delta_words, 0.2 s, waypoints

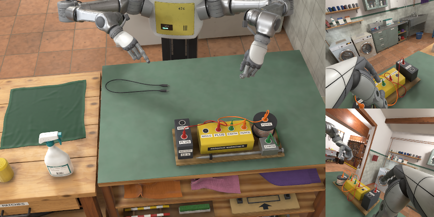R -136 1157 1334, 52 82 -24, 37 -46 -80, 74, tips 9 -10 133, 17 112 134, 6 47 80, -11 44 72. L 278 1163 1228, -37 93 5, 13 0 99, 11, tips 16 -31 122, 18 -70 124, 7 -47 80, -11 -43 71. Base. Camera 1459, -3 74 67, 100 4 0

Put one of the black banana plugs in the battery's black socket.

R right 15 down 20 away 35 tipaway 15 cw 2 tipright 3 close 1t500500500m500500500r500500500 L right 0 close 1t500500500i500500500m500500500r500500500 B500500500
